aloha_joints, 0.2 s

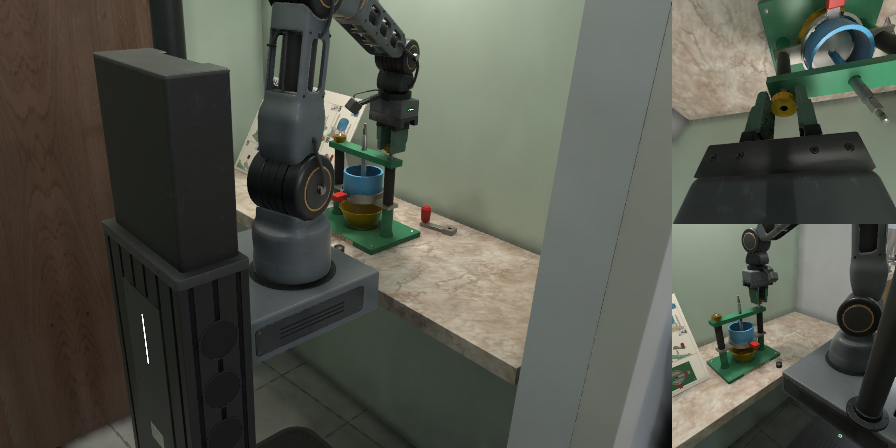R joints -15 1 120 1 59 16, 397 93 229, 1 1 -100, 1 100 1, 28. Torso joints 460. Base. Camera -517 -776 591, 60 69 -40, 76 -65 2
[-0.264, 0.011, 2.091, 0.011, 1.032, 0.271, 0.30, 0.460, 0.000, 0.000, 0.000]

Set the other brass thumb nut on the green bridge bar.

[-0.265, 0.018, 2.099, 0.011, 1.016, 0.271, 0.00, 0.460, 0.000, 0.000, 0.000]
